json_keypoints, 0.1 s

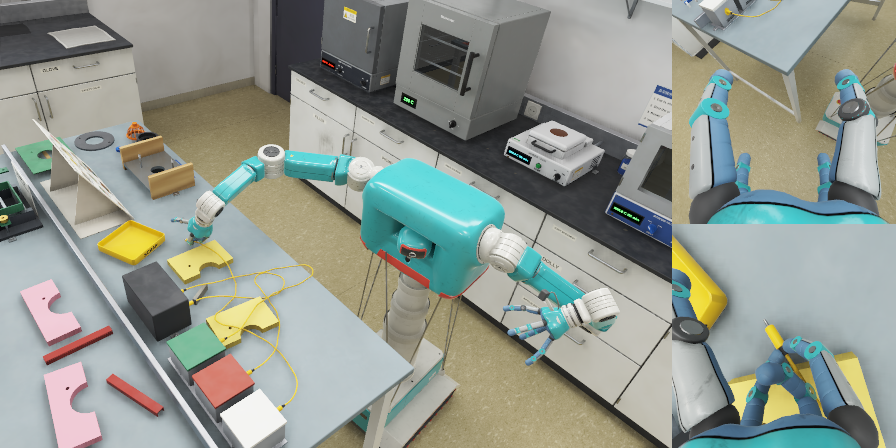R 548 -580 30, 10 -42 -90, -25 87 -43, 67, tips 0 -98 105, 8 0 123, 0 -17 79, -7 0 123. L 240 447 188, 51 -59 -62, -43 -80 40, 126, tips 0 73 123, 73 0 123, 0 -73 123, -73 0 123. Base. Camera 1278 645 1214, -61 -50 -61, -68 73 8
{"right": {"points": [536.1, -530.3, 138.2, 558.7, -618.3, 48.4, 536.9, -542.3, 11.0], "thumb": [0.0, -98.0, 105.5], "index": [7.6, 0.0, 123.3], "middle": [0.0, -17.1, 79.1], "ring": [-7.5, 0.0, 123.3]}, "left": {"points": [178.2, 517.6, 263.1, 207.8, 388.0, 217.9, 271.4, 505.5, 158.7], "thumb": [0.0, 72.7, 123.1], "index": [72.8, 0.0, 123.1], "middle": [0.0, -72.8, 123.1], "ring": [-72.8, 0.0, 123.1]}, "base": [0.0, 0.0, 0.000]}

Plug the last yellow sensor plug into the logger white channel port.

{"right": {"points": [536.1, -526.2, 161.0, 565.7, -613.8, 72.9, 539.1, -540.2, 34.1], "index": [-8.4, 0.0, 113.5], "middle": [0.0, -17.1, 79.0], "ring": [8.7, 0.0, 113.4]}, "left": {"points": [177.9, 517.8, 263.1, 207.6, 388.1, 217.9, 271.2, 505.6, 158.7]}}
